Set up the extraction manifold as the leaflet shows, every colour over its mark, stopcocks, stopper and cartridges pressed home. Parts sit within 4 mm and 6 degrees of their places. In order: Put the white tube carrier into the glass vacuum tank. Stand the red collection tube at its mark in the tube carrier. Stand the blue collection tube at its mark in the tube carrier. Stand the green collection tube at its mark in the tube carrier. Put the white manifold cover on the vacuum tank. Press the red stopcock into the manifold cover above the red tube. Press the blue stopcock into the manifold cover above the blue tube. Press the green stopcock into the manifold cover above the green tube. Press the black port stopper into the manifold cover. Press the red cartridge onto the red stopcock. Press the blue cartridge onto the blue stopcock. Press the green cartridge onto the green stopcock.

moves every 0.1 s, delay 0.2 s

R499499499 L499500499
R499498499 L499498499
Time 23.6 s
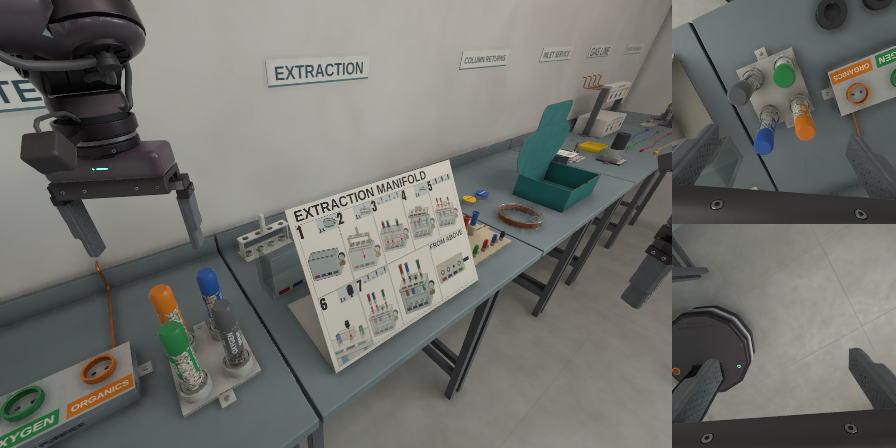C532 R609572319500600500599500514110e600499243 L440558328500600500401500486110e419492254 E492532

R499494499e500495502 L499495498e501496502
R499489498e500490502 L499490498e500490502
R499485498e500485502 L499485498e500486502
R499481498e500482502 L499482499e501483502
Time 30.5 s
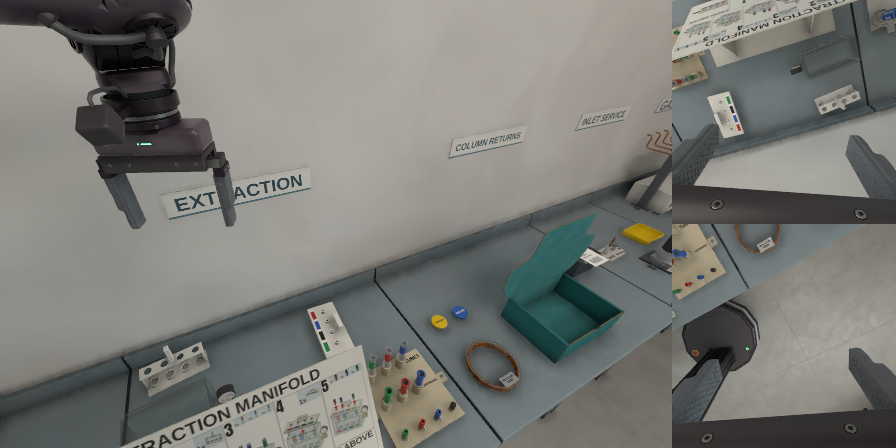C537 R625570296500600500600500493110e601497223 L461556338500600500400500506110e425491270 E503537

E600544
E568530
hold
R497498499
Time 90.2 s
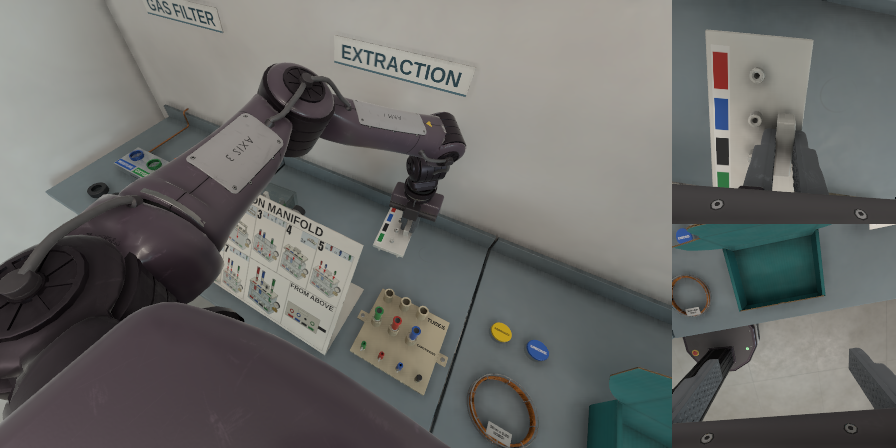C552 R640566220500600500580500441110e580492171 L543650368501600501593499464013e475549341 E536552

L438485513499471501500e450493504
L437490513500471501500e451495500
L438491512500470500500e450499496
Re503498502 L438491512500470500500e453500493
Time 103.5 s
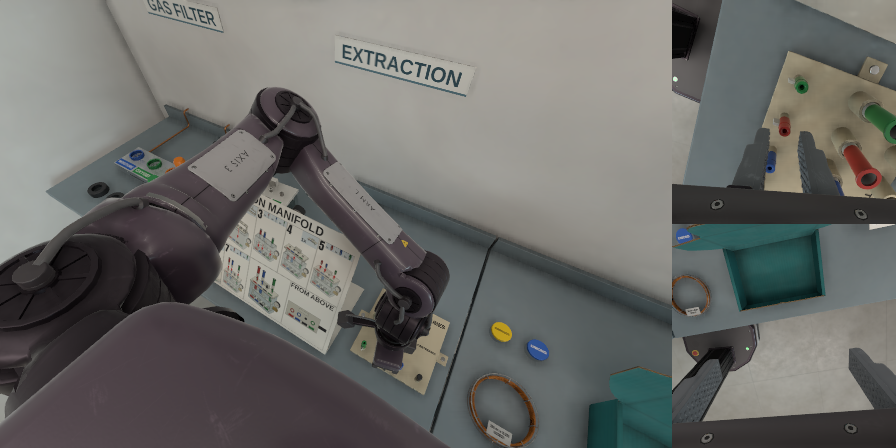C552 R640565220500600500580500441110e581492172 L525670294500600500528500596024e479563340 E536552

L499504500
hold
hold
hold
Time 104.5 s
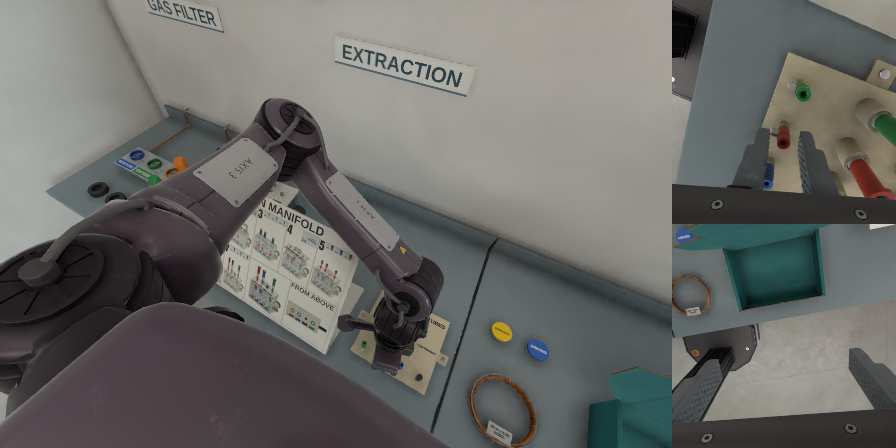C552 R640565220500600500580500441110e581492172 L525673295500600500527500596024e479565339 E536552

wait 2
L498499499
L498499499499501500476
hold
L499499500
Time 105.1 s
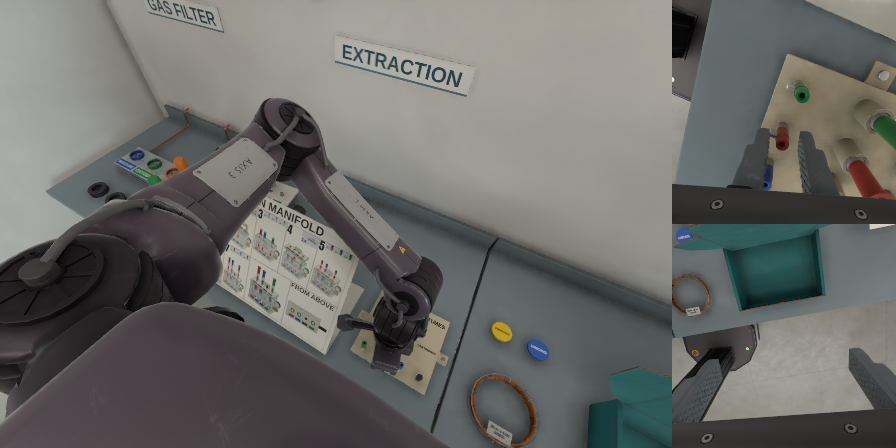C552 R640565220500600500580500441110e581492172 L524673295500600500527500596024e479565339 E536552

hold
hold
hold
hold
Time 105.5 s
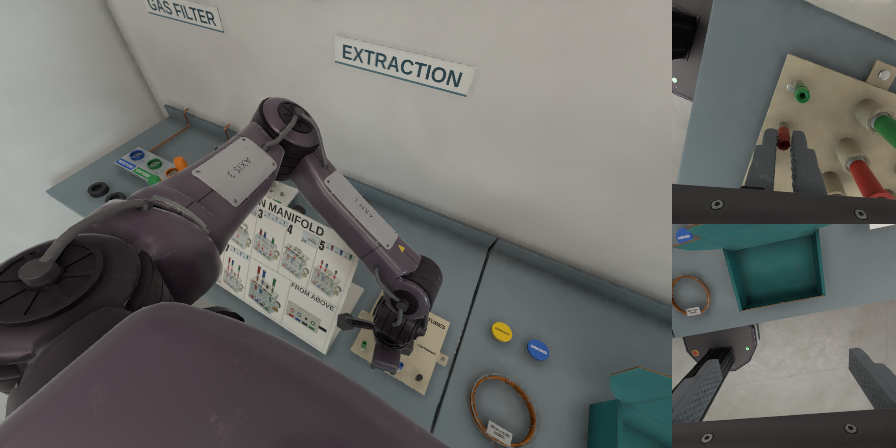C552 R640565220500600500580500441110e581492172 L524673295500600499528501596010e479565340 E536552

L498497500
L498492500
L499482500
L499470501
L499456508
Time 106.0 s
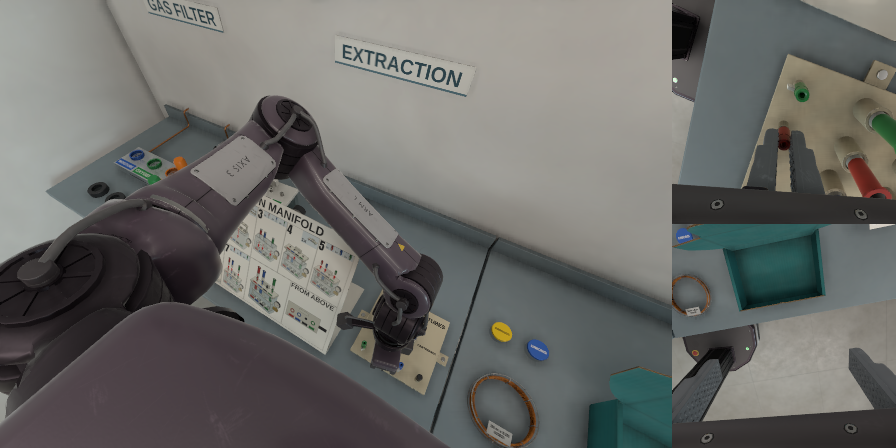C552 R640565220500600500580500441110e581492172 L524670295500600499528501596010e478563340 E536552

L499448516500499500500e485464507
L499447526
L498450535
L499455543500499500500e474463500
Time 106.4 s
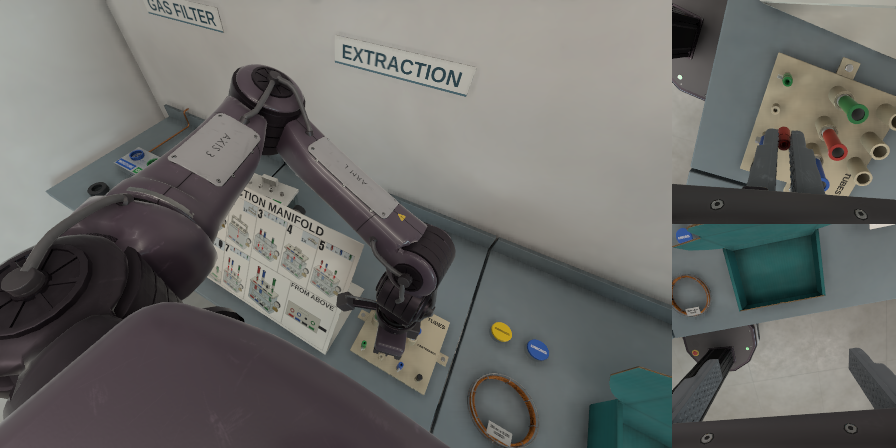C552 R640565220500600500580500441110e581492172 L524650300500600500527500596010e471548343 E536552

L499460549e476464497
L499465553e478468495
L497470555500499500500e482474494
L489476557501499500500e480484495
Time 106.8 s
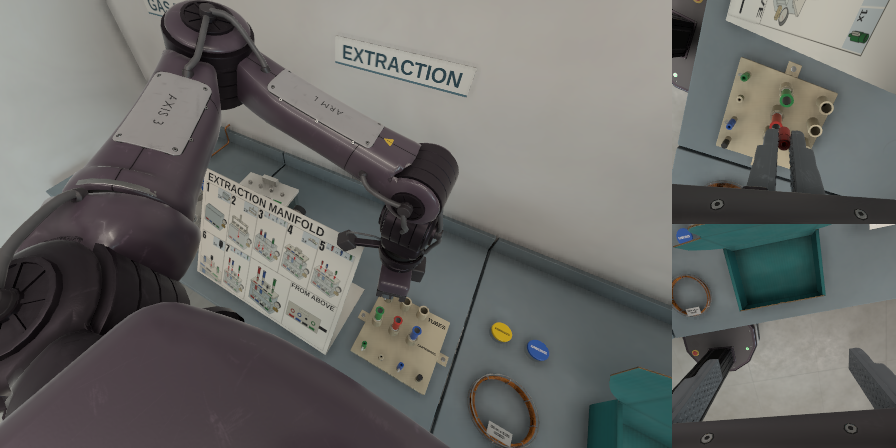C552 R641565220500600500580500441110e581492172 L525631320500600499527501596010e458533342 E536552

L479483556501499500500e476493497
L469490554e473499497
L462495551500499500500e473502497
L457500547e472504496
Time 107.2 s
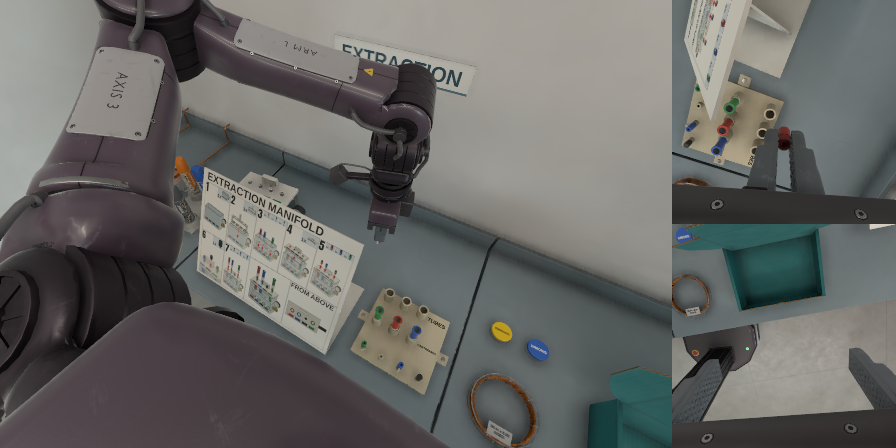C552 R641566220500600500580500441110e581492172 L519622345500600499525500597010e446529340 E536552

L454503544501499500500
L452506541
L451508538501499501500
L449510536
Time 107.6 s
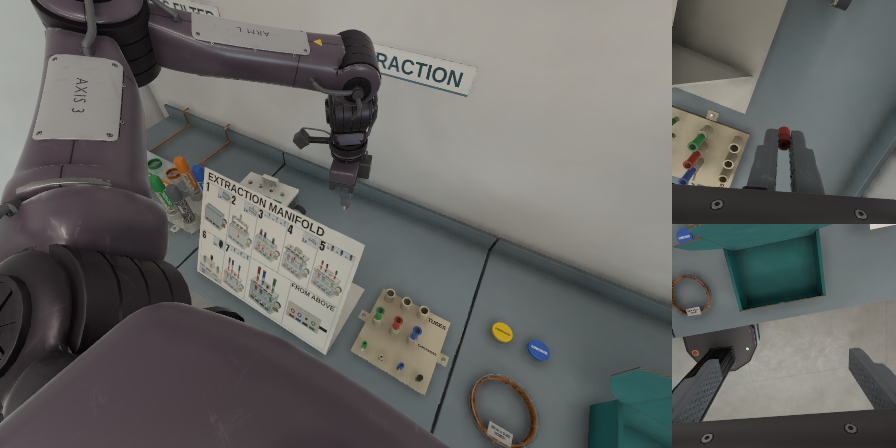C552 R641565220500600500580500441110e581492171 L500622366501600499524500597010e433532338 E536552

L448511535501499500500
L447512533
L447513531500499500500
L447514531
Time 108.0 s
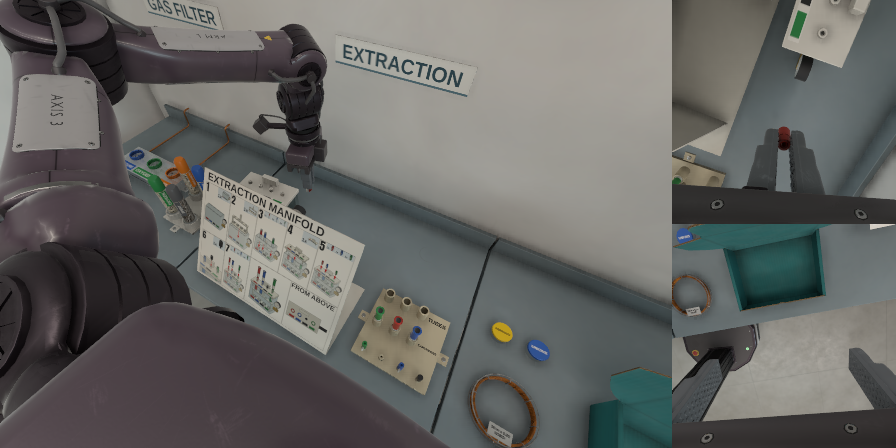C552 R641565220500600500580500441110e581492171 L478627383501600500522500597010e423537335 E536552

L447515529501499501500
L450514527
L454513524e504513504
L464510518e506515505
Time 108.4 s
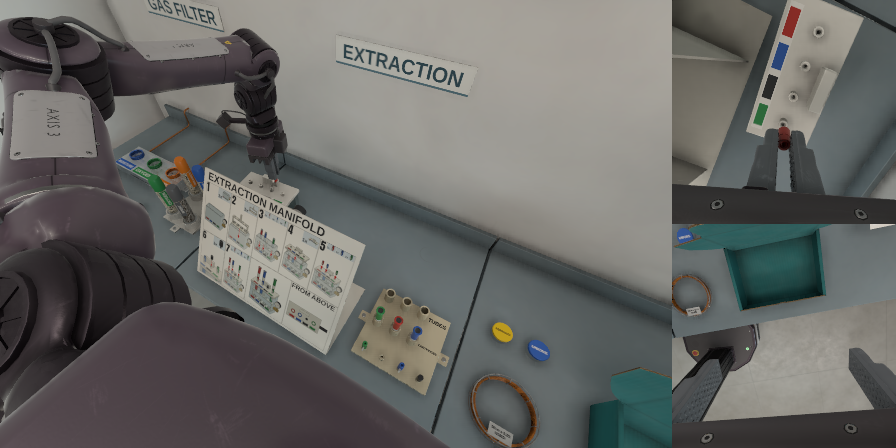C552 R641565220500600500580500441110e582492171 L455634397500600500521500598010e421541335 E536552

L474507512
L485503507
L494500502
L499499499
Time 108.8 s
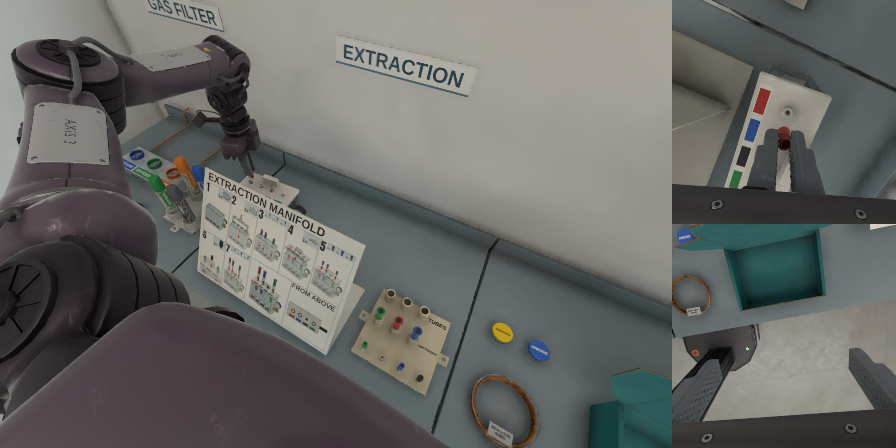C552 R641565220500600500580500441110e582492171 L440639405500600500521500598010e423546336 E536552

hold
hold
hold
hold
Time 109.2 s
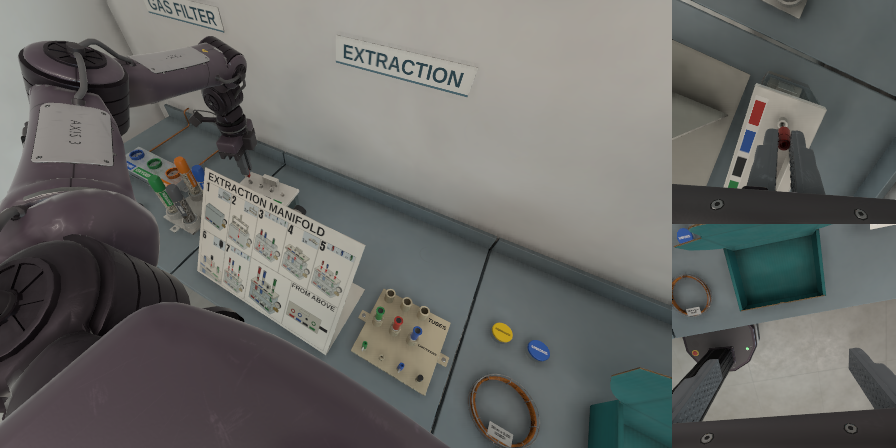C552 R641565220500600500580500441110e582492171 L439639406500600500521500598010e423546336 E536552

hold
hold
L501498497
hold
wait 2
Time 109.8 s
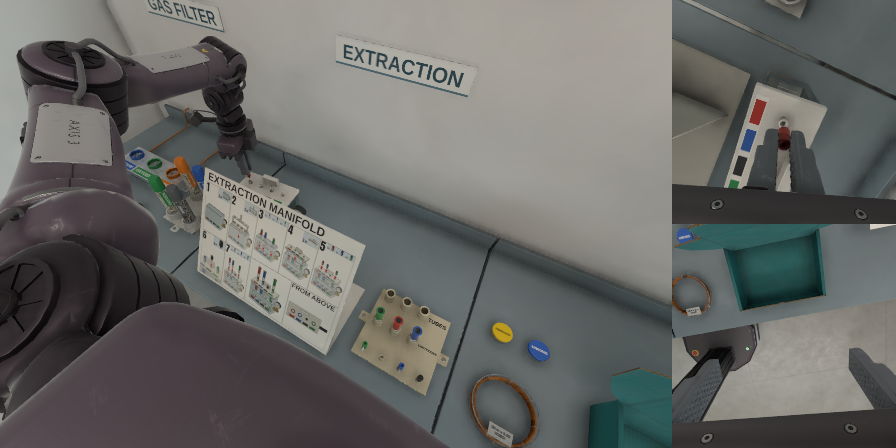C552 R641565220500600500580500441110e582492171 L439638405500600500521500598010e423546336 E536552

L500502499
L499504499500499500500
L499505498
L500506498
L500507498
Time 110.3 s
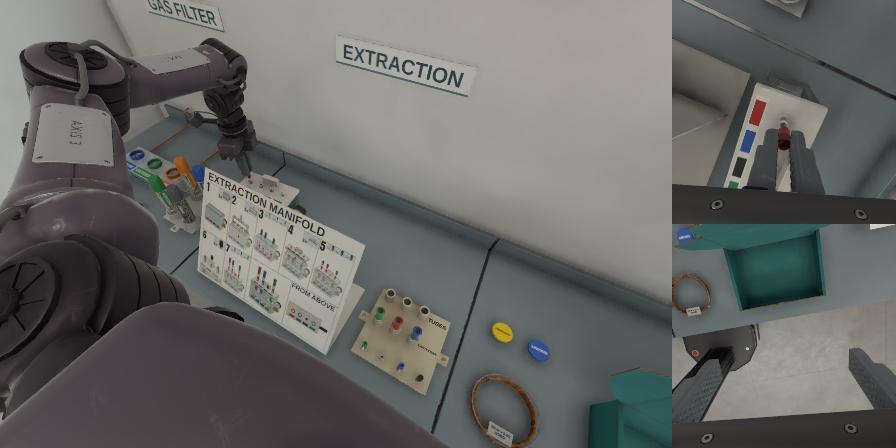C552 R641565220500600500580500441110e582492171 L439640405500600500520500598010e423546336 E536552

L499507498
L499508498
L499509498
L498512498
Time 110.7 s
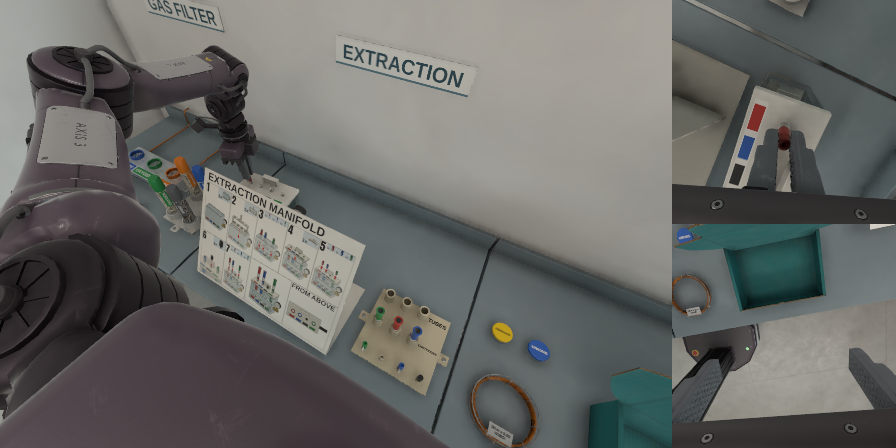C552 R641565220500600500580500441110e582492172 L439643405500600500520500598010e423548337 E536552

L498515498
hold
hold
hold
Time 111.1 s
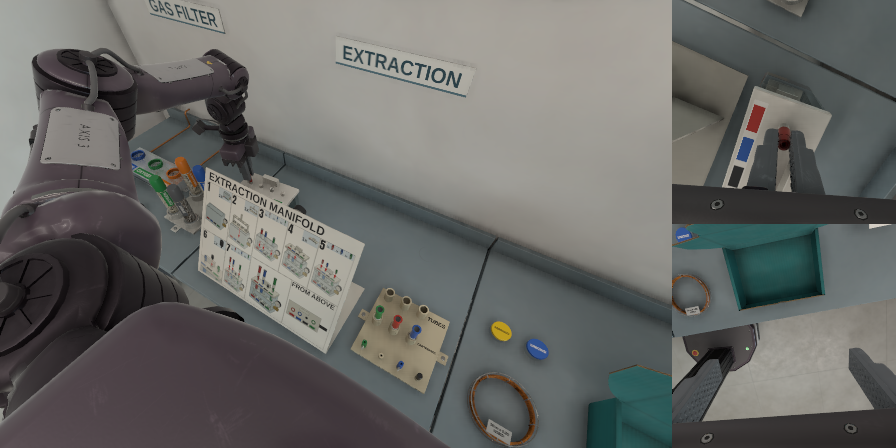C551 R641566221500600500580500441110e582492174 L439644407500600502520499598010e424548339 E536552

L497514498
L497513498
L498507498
L500501499498501500510
L500500499
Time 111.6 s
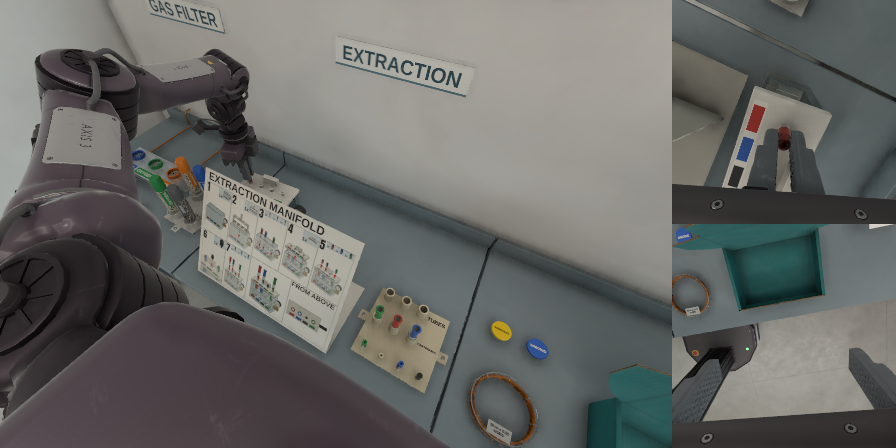C552 R641566221500600500580500441110e582492173 L439643407500600501520499598010e424548338 E536552

hold
hold
hold
L500498498
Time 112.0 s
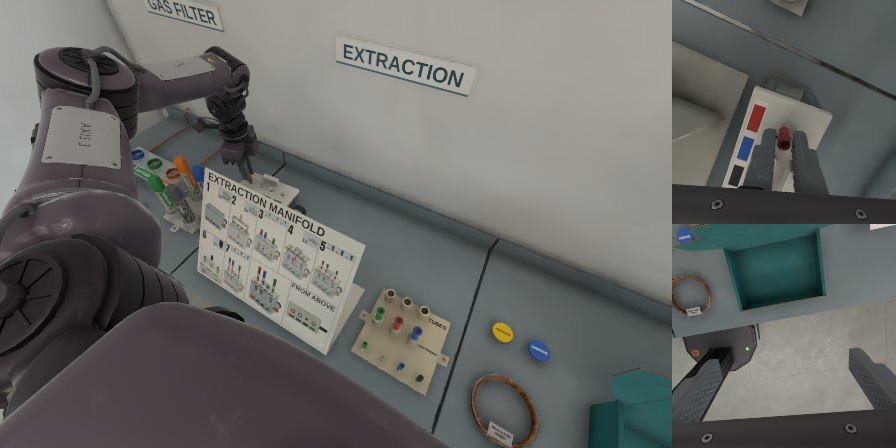C552 R641565220500600500580500441110e582492171 L439644405500600499521501598019e424548337 E536552

hold
L500496498
L500493498500500500505
L501483498
L504472497
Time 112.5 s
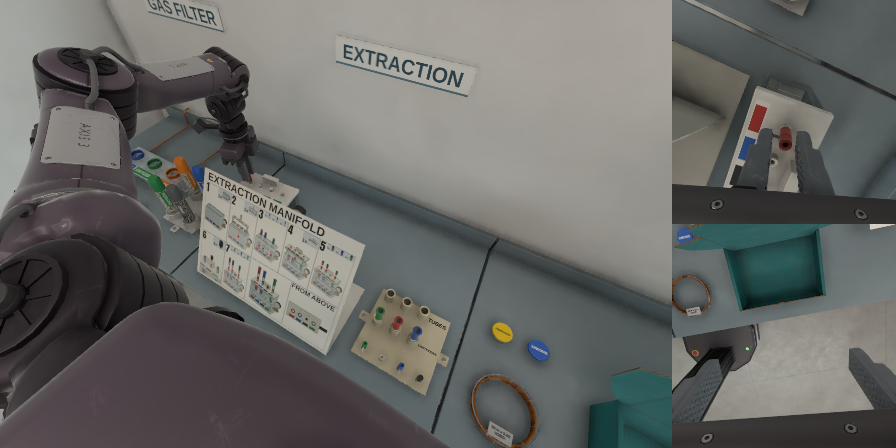C552 R641565220500600500580500441110e582492171 L439643405500600499521501598020e424547337 E536552

L515466492
L528466487
L541471482
L550478478
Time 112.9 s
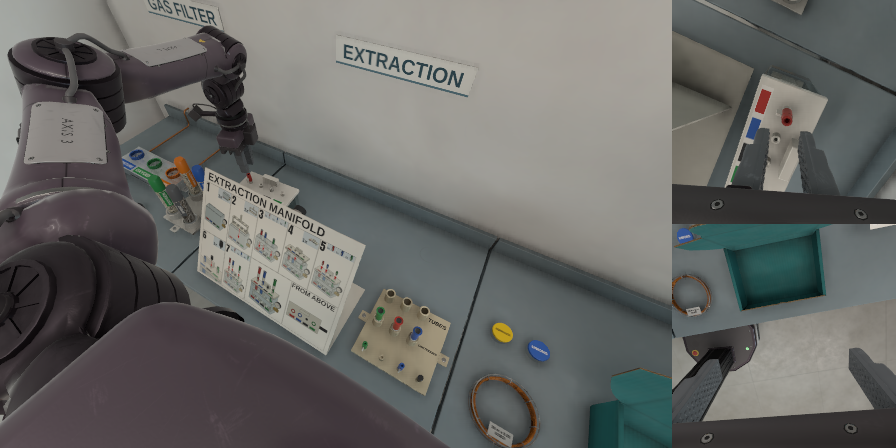C552 R641565220500600500580500441110e582492171 L444631403500600500521500598025e421543335 E536552

L555485476500501500500
L556490475e516489506
L556493474e520488507
L556495473e524488508
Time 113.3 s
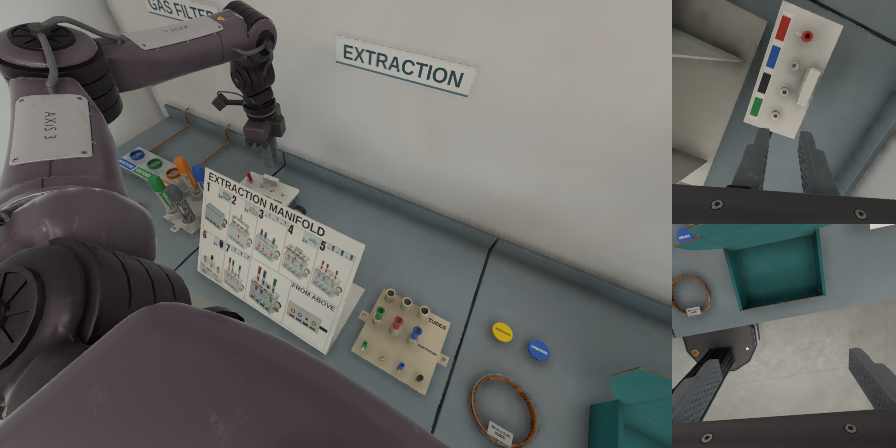C552 R641565220500600500580500441110e582492172 L466622394500600500522500598025e424539336 E536552

L554498469500501499500e525490508
L552499467e525492507
L549501463500501500500e526495507
L547503459e527490505
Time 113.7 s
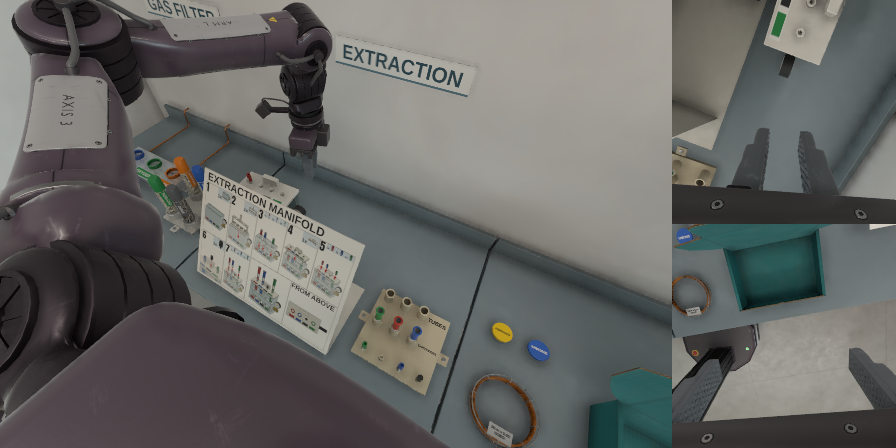C552 R641565220500600500580500441110e581492171 L491621381500600500522500597025e434535339 E536552

L542505456e527491504
L538506453499501499500e525497504
L533509449e524502504
L528511447500501500500e525504504
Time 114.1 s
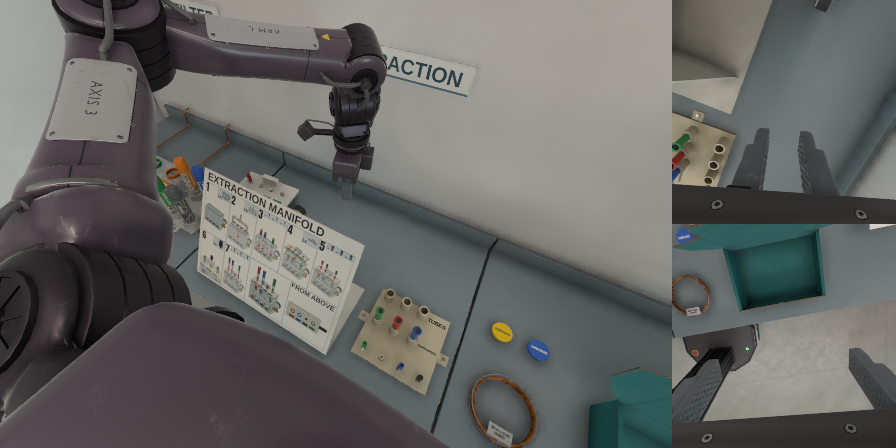C552 R641565220500600500580500441110e581492171 L511622363500600500523500597025e445532341 E536552

L524512445e526504503
L519514444500501499500
L515516443
L512518442499501500500
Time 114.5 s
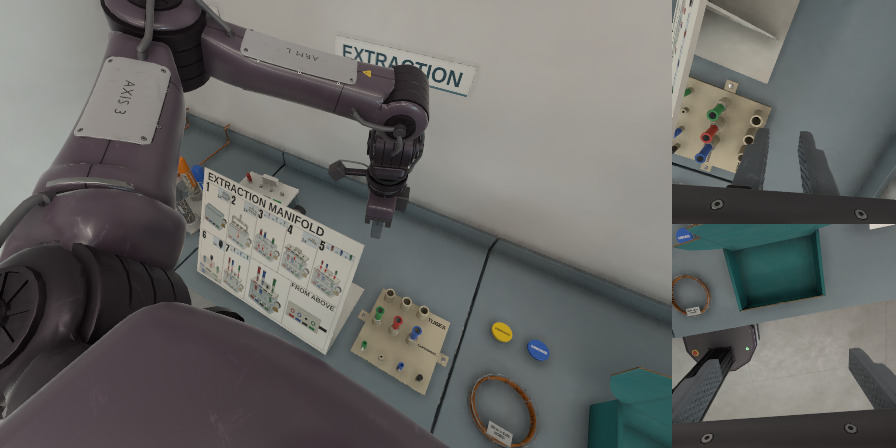C552 R641565220500600500580500441110e581492172 L524627339500600500525500597025e455533342 E536552

L510521443
L510524445500501500500e539512497
L509529448
L508535451
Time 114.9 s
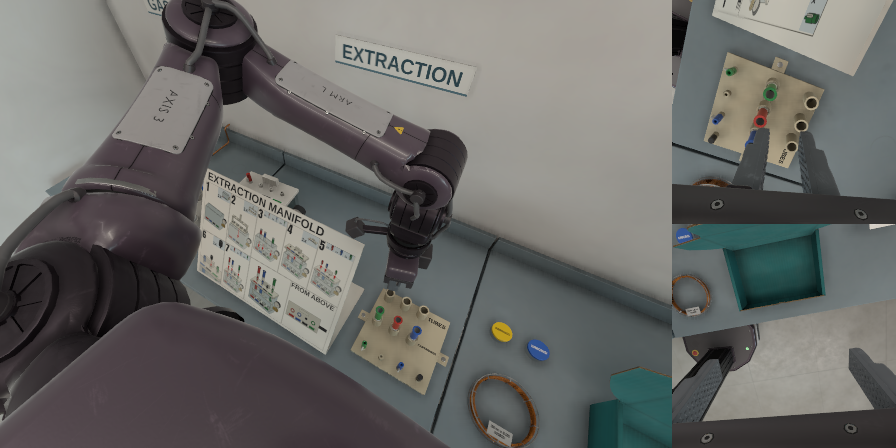C552 R641565220500600500580500441110e581492172 L529636313500600500526500597025e471539342 E536552

L507542458e536537491
L506545467500501499500
L503543479
L500539489
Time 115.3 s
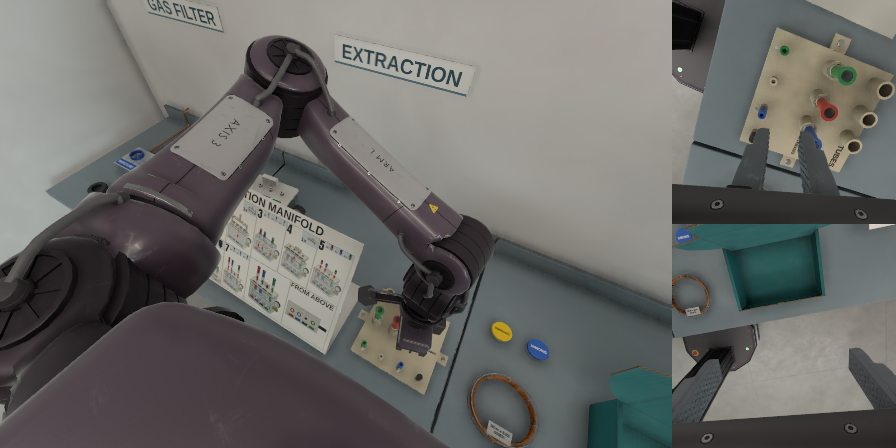C552 R640565220500600500580500441110e580492172 L533653293499600500527500596025e487553338 E536552

L499531496
L499522499
L498514500
L498507500
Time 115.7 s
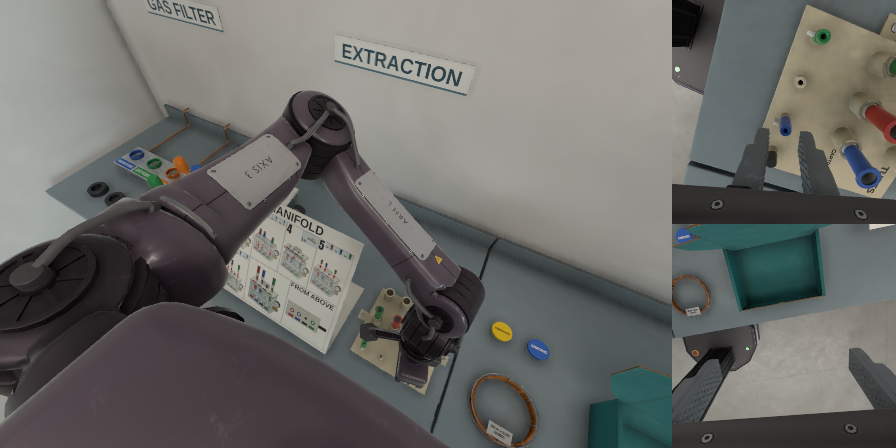C552 R640565220500600500580500441110e581492172 L534669289500600500527500596025e491563335 E536552

L499502500
hold
hold
hold
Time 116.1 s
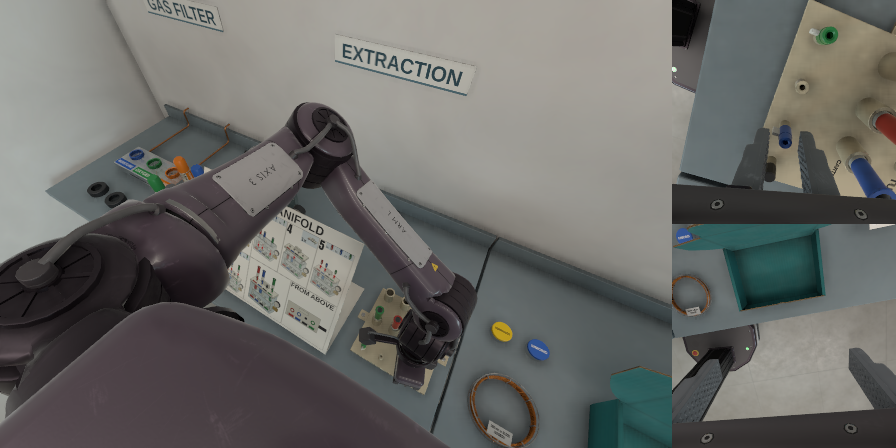C552 R640565220500600500580500441110e581492172 L534672289500600500527500596025e491564335 E536552

hold
L498500501
hold
L498500501
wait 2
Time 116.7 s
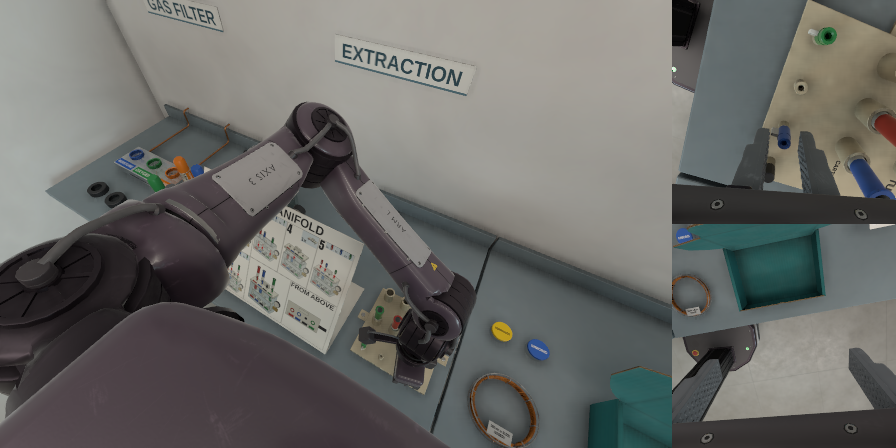C552 R640565220500600500580500441110e581492172 L534672289500600500527500596025e491564335 E536552

L498499500500500500475
hold
hold
hold
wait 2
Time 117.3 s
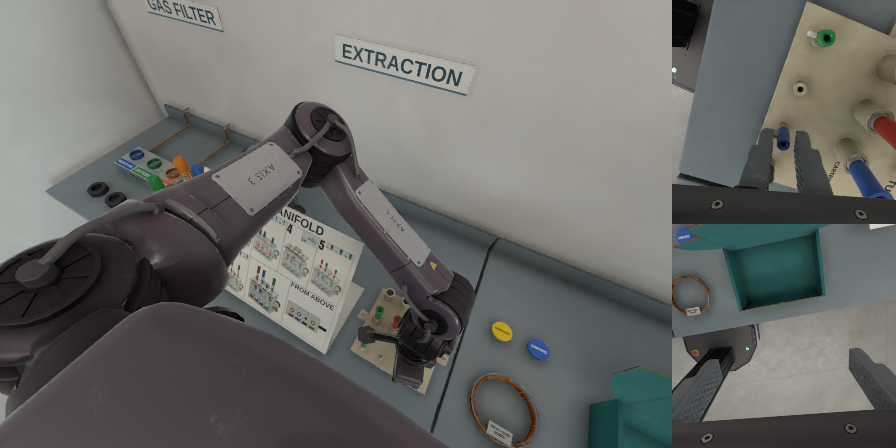C552 R640565220500600500580500441110e581492172 L534672289500600500527500596010e490564335 E536552

hold
L499498499
L499494499
L499484500e499487503
L498473502e496481505
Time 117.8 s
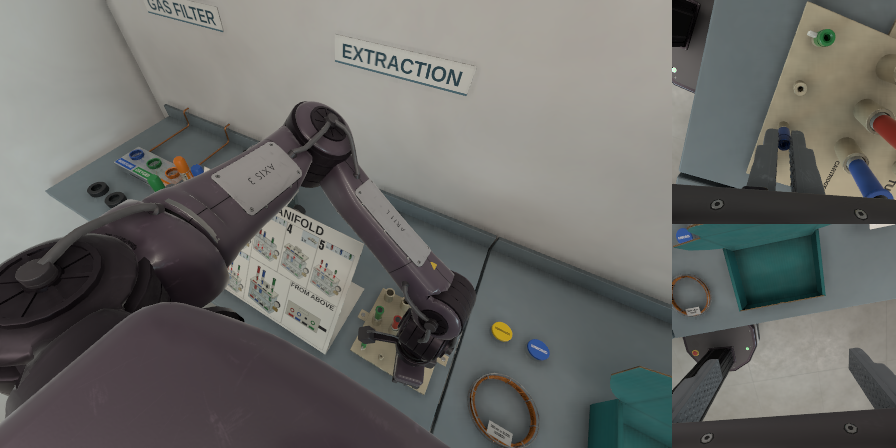C552 R640565220500600500580500441110e581492172 L534671289500600500527500596010e490563335 E536552

L497461508e489474509
L496453517e482469511
L494453529e472467512
L492458540500499500500e466470511
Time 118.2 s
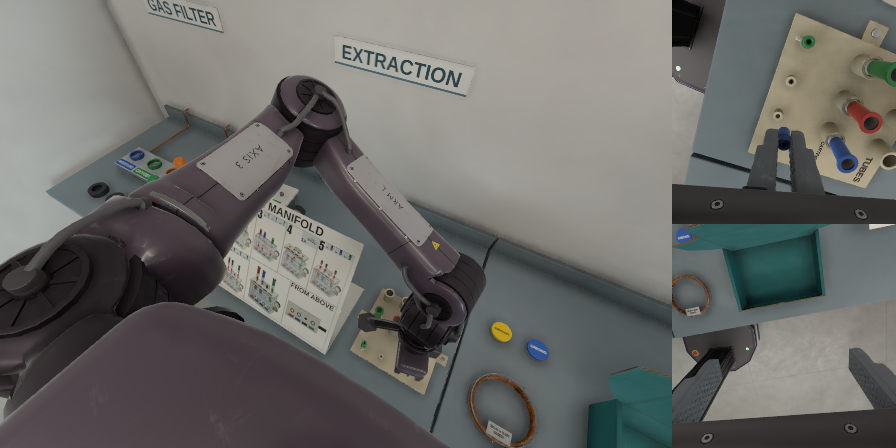C552 R640566220500600500580500441110e581492172 L533656293500600500527499596010e485553339 E536552

L491465548e462475509
L490471553e463480506
L490477557500499501500e467486504
L489482558e471489502
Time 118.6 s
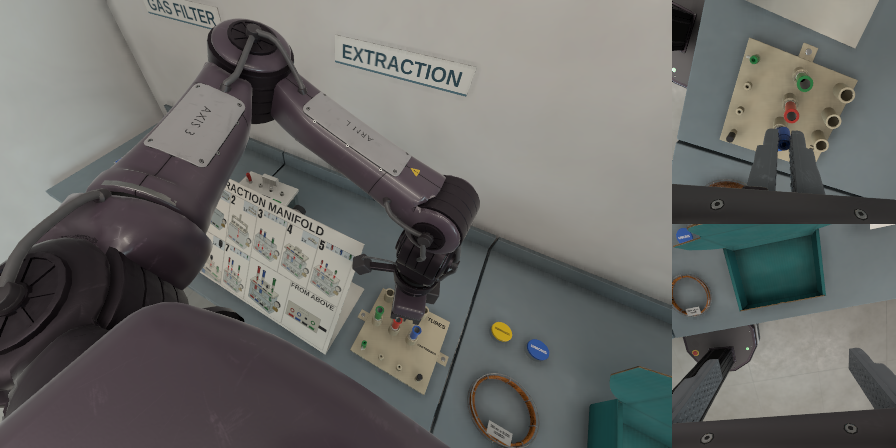C552 R640565220500600500580500441110e581492172 L530639314501600500527500596010e469541343 E536552

L487486557500499500500e475490500
L483489557
L477491556501499500500
L471493554
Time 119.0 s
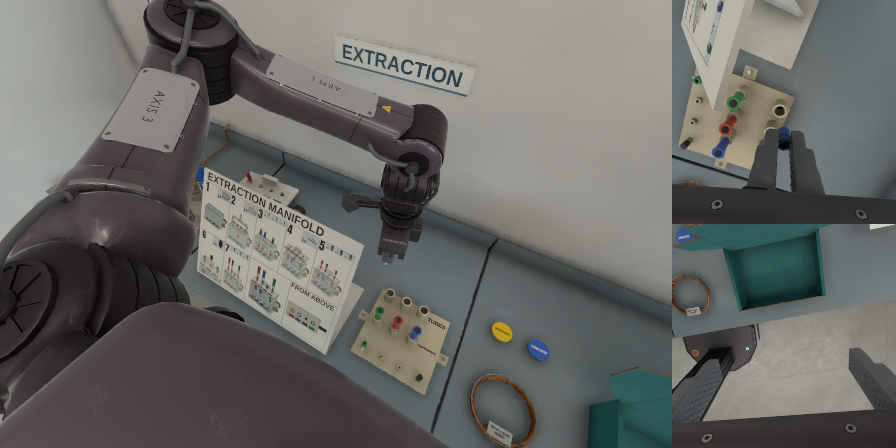C552 R641566220500600500580500441110e581492172 L525633340500600499525501597010e456537343 E536552

L465496551500499500500
L461498547500499500500e476499497
L457499544501499500500e477499496
L454501540e476501495
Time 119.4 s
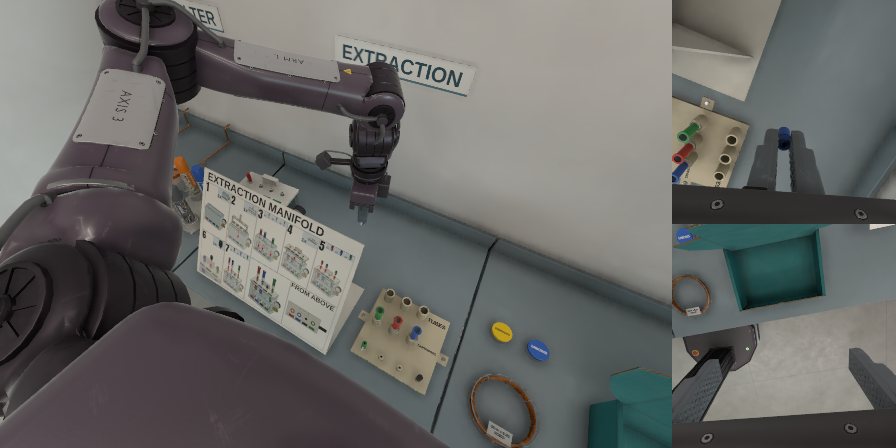C552 R641565220500600500580500441110e581492171 L511631363500600499524501597010e444537342 E536552

L452503537500499500500
L450503535
L448505532501499500500
L446506529
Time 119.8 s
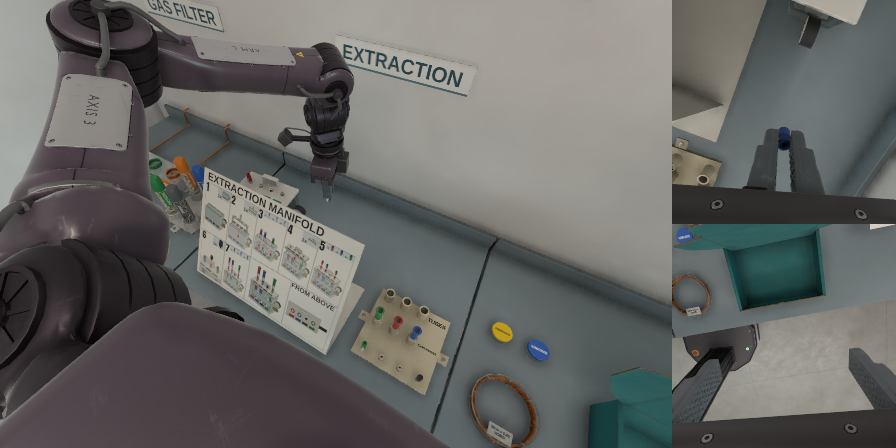C552 R641565220500600500580500441110e581492171 L490632380500600499523501597010e433538339 E536552

L445507527e486504495
L445507525500499500500e489505496
L448507522e490511497
L452508518e495510499
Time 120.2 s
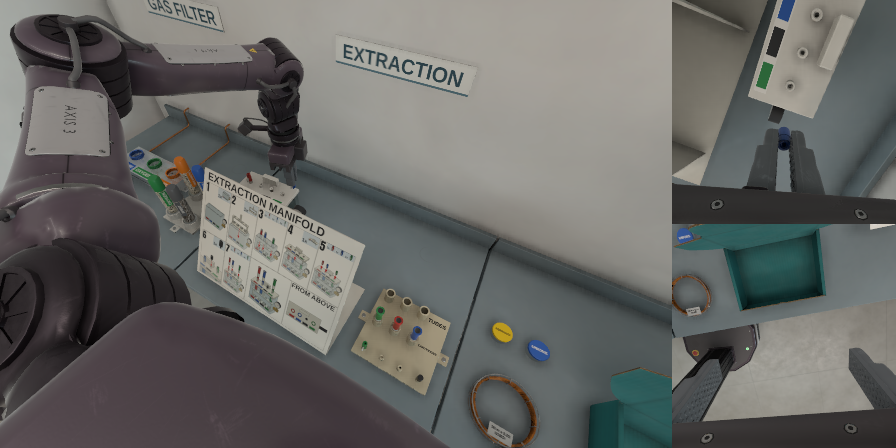C552 R641565220500600500580500441110e582492171 L466635394501600500521500598010e425541336 E536552

L462506514
L474503510
L484501505
L493499502e503505502
